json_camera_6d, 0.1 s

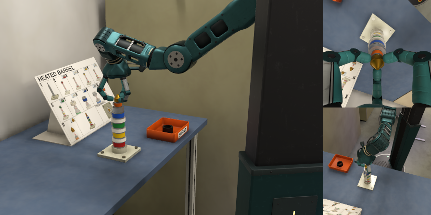R -158 -22 1465, 0 95 31, -38 29 -88, 27, tips 0 -22 136, 18 11 135, -19 11 135. Base. Camera 652, 0 -95 -32
{"arm": {"position": [-0.158, -0.022, 1.465], "rotation": [0.927, 0.120, -0.355, -0.375, 0.287, -0.882], "gripper": 0.027, "thumb": [0.000, -0.022, 0.136], "index": [0.018, 0.011, 0.135], "middle": [-0.019, 0.011, 0.135]}, "base": [0.000, 0.000, 0.000]}

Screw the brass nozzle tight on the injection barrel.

{"arm": {"position": [-0.157, -0.023, 1.465], "rotation": [0.991, -0.040, 0.125, 0.131, 0.309, -0.942], "gripper": 0.028, "thumb": [0.000, -0.023, 0.136], "index": [0.018, 0.011, 0.135], "middle": [-0.019, 0.011, 0.136]}, "base": [0.000, 0.000, 0.000]}
